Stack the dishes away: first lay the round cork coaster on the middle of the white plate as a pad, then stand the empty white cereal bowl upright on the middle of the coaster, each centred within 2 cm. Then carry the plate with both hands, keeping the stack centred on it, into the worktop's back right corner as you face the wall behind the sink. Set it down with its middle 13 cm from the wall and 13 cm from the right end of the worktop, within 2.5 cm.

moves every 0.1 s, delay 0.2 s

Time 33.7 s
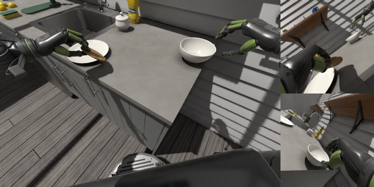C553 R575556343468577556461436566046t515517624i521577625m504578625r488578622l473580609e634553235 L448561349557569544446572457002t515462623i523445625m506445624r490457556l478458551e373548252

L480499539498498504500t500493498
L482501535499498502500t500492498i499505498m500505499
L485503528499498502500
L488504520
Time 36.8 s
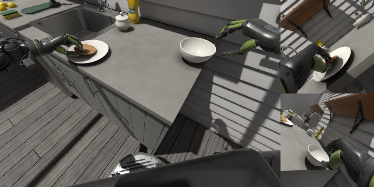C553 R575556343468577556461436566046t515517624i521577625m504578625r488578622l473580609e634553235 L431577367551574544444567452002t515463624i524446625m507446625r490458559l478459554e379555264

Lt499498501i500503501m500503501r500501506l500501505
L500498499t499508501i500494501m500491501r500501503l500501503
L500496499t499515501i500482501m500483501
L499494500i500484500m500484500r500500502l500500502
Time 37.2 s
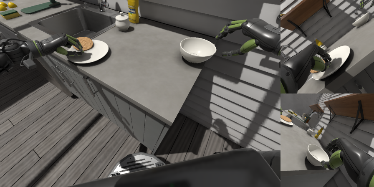C553 R575556343468577556461436566046t515517624i521577625m504578625r488578622l473580609e634553235 L431577367551574544443567452000t515460624i524448626m506448625r490460563l479461557e379554264

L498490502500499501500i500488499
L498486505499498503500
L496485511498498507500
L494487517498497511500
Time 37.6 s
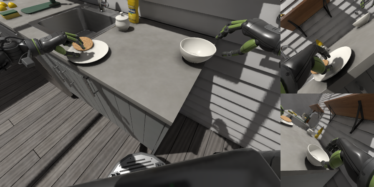C553 R575556343468577556461436566046t515517624i521577625m504578625r488578622l473580609e634553235 L430574368549575544443566451028t515475625i523432625m507431625r490460565l479461559e379551264

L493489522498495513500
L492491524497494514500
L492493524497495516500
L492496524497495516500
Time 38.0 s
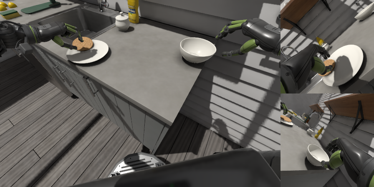C553 R575556342468577556461436566046t515517624i521577625m504578625r488578622l473580609e634553235 L427570376534584543436554445030t515475625i523431625m507431625r490460566l479461560e385542272

L492499523497494516500
L492501521497494516500
L493502521497494516500
L493502521497494516500
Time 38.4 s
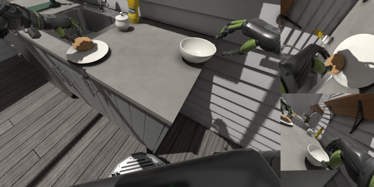C553 R575556342468577556461436566046t515517624i521577625m504578625r488578622l473580609e634553235 L423569387509591540430535437030t515475625i523431625m507431625r490460566l479461560e395533281

L494501519498495514500
L495501516499496512500
L496501510499497509500
L497500506499498506500
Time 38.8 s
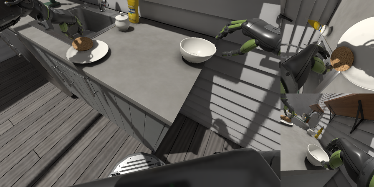C553 R575556342468577556461436566046t515517624i521577625m504578625r488578622l473580609e634553235 L419570396486592536430516430030t515475625i523431625m507431625r490460566l479461560e407531290

hold
hold
hold
hold
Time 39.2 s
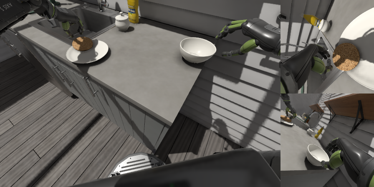C553 R575556342468577556461436566046t515517624i521577625m504578625r488578622l473580609e634553234 L418571398478591534431510429030t515475625i523431625m507431625r490460566l479461560e411531292

L499500502501502501500
L499503505501503502500
L500506505501503502500
L499507503501503501500
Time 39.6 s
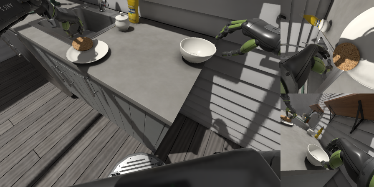C553 R575556342468577556461436566046t515517624i521577625m504578625r488578622l473580609e634553235 L418571399478591535429510430030t515475625i523431625m507431625r490460566l479461560e413533293

L500507500
L500506498
L501503495
L503500493
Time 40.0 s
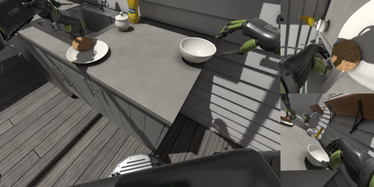C553 R575556342468577556461436566046t515517624i521577625m504578625r488578622l473580609e634553234 L418575400478590537427509432030t515475625i523431625m507431625r490460566l479461560e413535294

L504499491
L505500491
L505500491
L505500491
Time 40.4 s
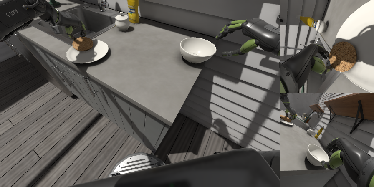C553 R575556342468577556461436566046t515517624i521577625m504578625r488578622l473580609e634553235 L420575398477590537427509432030t515475625i523431625m507431625r490460566l479461560e409532291

L504499491
L504500491
L505501492
L504501492e497491495
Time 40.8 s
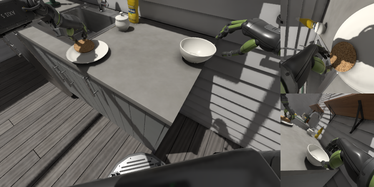C553 R575556342468577556461436566046t515517624i521577625m504578625r488578622l473580609e634553235 L423576395477590537427509432030t515475625i523431625m507431625r490460566l479461560e406529288

L504502491
L504503491
L504504491
L504505491t502501499i501501500
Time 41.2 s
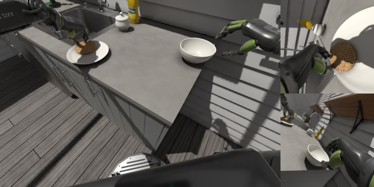C553 R575556342468577556461436566046t515517624i521577625m504578625r488578622l473580609e634553234 L425577392477590537427510432030t514475625i523430625m507431625r490460566l479461560e404526285

L504505492
L504505492t503501500i501502501
L504504492
L504503492t502495500i500502500m500502500
